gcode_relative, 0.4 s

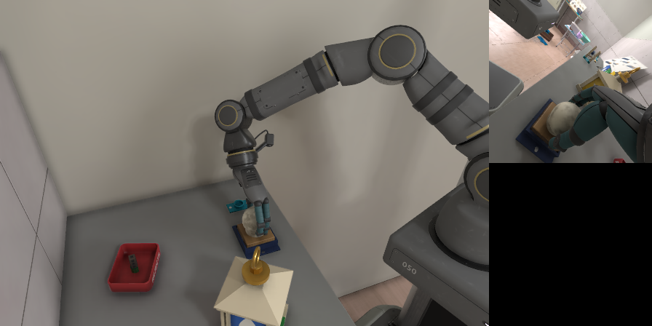R 339 -304 61, 0 0 -100, 30 95 0, 65, tips 12 0 105, 17 78 106, 3 78 106. Base. Camera 672 115 580, -48 -66 -58, -81 59 -1

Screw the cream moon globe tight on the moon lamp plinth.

G91 G1 X0.0 Y0.0 Z0.0 A0.0 B0.0 C0.7 S65.7
